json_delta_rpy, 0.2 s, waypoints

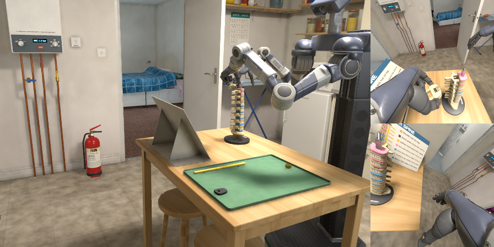R 352 -422 1038, 0 0 -100, 100 0 0, 96, tips 15 -12 123, 21 106 124, 4 106 125, -13 107 122, -28 104 102. L 490 -95 1080, -35 -31 -88, -68 73 1, 20, tips 15 -22 124, 15 -70 125, 7 -45 63, -10 -43 56, -22 -42 51. Base. Camera 822 1497 1275, -5 -97 -25, -100 5 1

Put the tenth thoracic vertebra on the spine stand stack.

{"right": {"position": {"x": -0.1, "y": -0.3, "z": -0.1}, "rotation": {"roll": 0.0, "pitch": -0.1, "yaw": 0.0}}, "left": {"position": {"x": -8.0, "y": -43.1, "z": 18.2}, "rotation": {"roll": 0.0, "pitch": -0.4, "yaw": -13.5}, "grip": 0.05, "thumb": {"thumb_x": 1.2, "thumb_y": -16.6, "thumb_z": -3.9}, "index": {"index_x": 2.2, "index_y": 16.7, "index_z": -4.1}, "middle": {"middle_x": 0.0, "middle_y": -0.1, "middle_z": 0.0}, "ring": {"ring_x": -0.1, "ring_y": -0.3, "ring_z": -0.2}, "little": {"little_x": 0.4, "little_y": 0.0, "little_z": 0.0}}}
